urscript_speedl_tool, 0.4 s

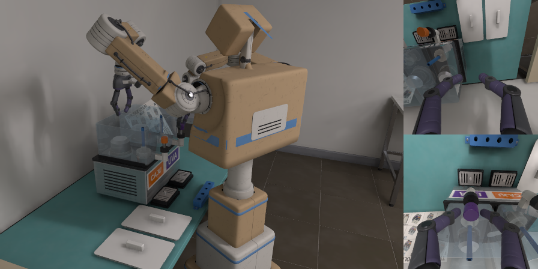R -85 553 1511, -19 98 5, -34 -1 -94, 36, tips 0 -27 145, 0 26 146. L -302 394 1225, -8 100 4, -42 0 -91, 31, tips 0 24 146, 0 -24 146. Base. Camera 868, 1 37 93, 100 -3 0

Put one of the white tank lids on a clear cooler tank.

speedl(in_tool([-0.009, -0.001, -0.035, 0.00, 0.00, 0.00]), a=5) # right
rq_move(171) # right
set_thumb([0.000, 0.000, 0.000]) # right
set_index([0.000, 0.001, 0.003]) # right
speedl(in_tool([0.005, 0.003, 0.008, 0.02, -0.02, 0.22]), a=5) # left
rq_move(193) # left
set_thumb([0.000, 0.000, 0.000]) # left
set_index([0.000, 0.000, 0.000]) # left
set_base([0.000, 0.000, 0.000])
